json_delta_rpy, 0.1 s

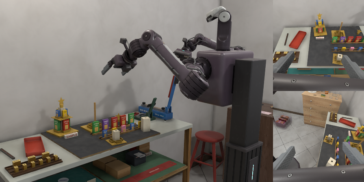R 465 -90 476, -16 85 -49, 94 29 18, 110. L 324 502 468, 80 7 -60, 1 -99 -11, 110. Base. Camera -827 1293 653, 76 -62 -19, -63 -78 1

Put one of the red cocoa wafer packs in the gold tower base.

{"right": {"position": {"x": -0.1, "y": -0.3, "z": 0.0}}, "left": {"position": {"x": -0.1, "y": -0.3, "z": 0.2}}, "base": {"forward": 16.2, "left": 25.1, "turn_left": 2.4}}
